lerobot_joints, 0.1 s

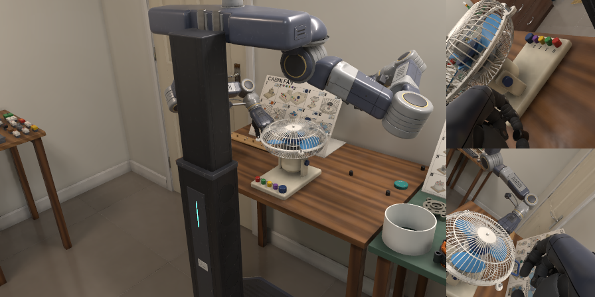R joints 83 71 -86 102 124 -80 -73, 364 -217 314, 0 30 -95, 2 95 30, 8, tips 18 30 107, 18 63 108, 6 43 74, -10 40 66, -21 39 59. L joints 76 39 -99 90 79 -81 -96, 345 157 88, 7 -9 -99, 34 94 -7, 2, tips 18 -33 107, 18 -58 108, 7 -43 65, -10 -41 58, -21 -40 52. Torso joints 712. Base. Camera -843 -822 811, 63 64 -44, 69 -72 -6
{"right_j1.pos": 82.8, "right_j2.pos": 71.2, "right_j3.pos": -86.1, "right_j4.pos": 102.0, "right_j5.pos": 123.7, "right_j6.pos": -79.5, "right_j7.pos": -72.7, "right_grip.pos": 9, "right_thumb_x.pos": 17.8, "right_thumb_y.pos": 30.1, "right_thumb_z.pos": 106.7, "right_index_x.pos": 18.1, "right_index_y.pos": 63.4, "right_index_z.pos": 108.3, "right_middle_x.pos": 6.4, "right_middle_y.pos": 43.2, "right_middle_z.pos": 73.7, "right_ring_x.pos": -9.7, "right_ring_y.pos": 40.0, "right_ring_z.pos": 66.1, "right_little_x.pos": -21.1, "right_little_y.pos": 39.5, "right_little_z.pos": 59.3, "left_j1.pos": 75.8, "left_j2.pos": 38.6, "left_j3.pos": -98.8, "left_j4.pos": 90.4, "left_j5.pos": 79.4, "left_j6.pos": -80.9, "left_j7.pos": -95.8, "left_grip.pos": 3, "left_thumb_x.pos": 17.7, "left_thumb_y.pos": -33.1, "left_thumb_z.pos": 106.5, "left_index_x.pos": 18.4, "left_index_y.pos": -57.8, "left_index_z.pos": 108.1, "left_middle_x.pos": 6.6, "left_middle_y.pos": -43.4, "left_middle_z.pos": 64.8, "left_ring_x.pos": -9.6, "left_ring_y.pos": -40.6, "left_ring_z.pos": 57.7, "left_little_x.pos": -21.4, "left_little_y.pos": -40.4, "left_little_z.pos": 52.2, "t1.pos": 711.8, "forward.pos": 0.0, "left.pos": 0.0, "turn_left.pos": 0.0}

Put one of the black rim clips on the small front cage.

{"right_j1.pos": 82.8, "right_j2.pos": 71.3, "right_j3.pos": -86.0, "right_j4.pos": 102.0, "right_j5.pos": 123.8, "right_j6.pos": -79.6, "right_j7.pos": -72.7, "right_grip.pos": 9, "right_thumb_x.pos": 17.9, "right_thumb_y.pos": 30.2, "right_thumb_z.pos": 106.7, "right_index_x.pos": 18.1, "right_index_y.pos": 63.3, "right_index_z.pos": 108.2, "right_middle_x.pos": 6.4, "right_middle_y.pos": 43.8, "right_middle_z.pos": 73.1, "right_ring_x.pos": -9.7, "right_ring_y.pos": 40.0, "right_ring_z.pos": 65.7, "right_little_x.pos": -21.7, "right_little_y.pos": 39.5, "right_little_z.pos": 59.6, "left_j1.pos": 80.3, "left_j2.pos": 41.7, "left_j3.pos": -101.0, "left_j4.pos": 100.7, "left_j5.pos": 82.0, "left_j6.pos": -86.7, "left_j7.pos": -92.6, "left_grip.pos": 0, "left_thumb_x.pos": 17.7, "left_thumb_y.pos": -39.1, "left_thumb_z.pos": 102.5, "left_index_x.pos": 19.4, "left_index_y.pos": -50.8, "left_index_z.pos": 104.1, "left_middle_x.pos": 6.6, "left_middle_y.pos": -44.4, "left_middle_z.pos": 63.5, "left_ring_x.pos": -9.7, "left_ring_y.pos": -40.9, "left_ring_z.pos": 57.4, "left_little_x.pos": -21.1, "left_little_y.pos": -40.6, "left_little_z.pos": 51.8, "t1.pos": 711.6, "forward.pos": 0.0, "left.pos": 0.0, "turn_left.pos": 0.0}
